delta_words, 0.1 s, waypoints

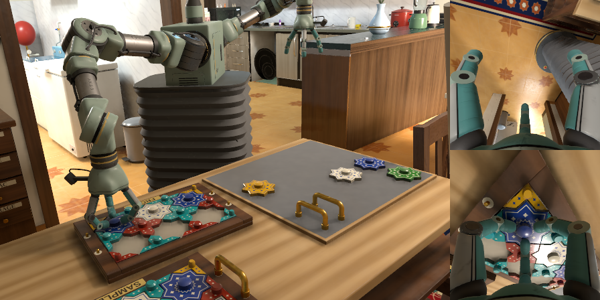R -291 476 841, 0 100 0, 60 1 80, 32, tips 0 -25 132, 21 12 132, -20 12 132. L 318 208 1719, 0 100 0, -17 0 -99, 142, tips 0 82 147, 71 -41 147, -71 -41 147. Base. Camera 507, -2 34 94, 100 6 0

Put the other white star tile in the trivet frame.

R right 11 up 17 away 4 open 1t500500500i501501501m499500501 L away 1 B500500500
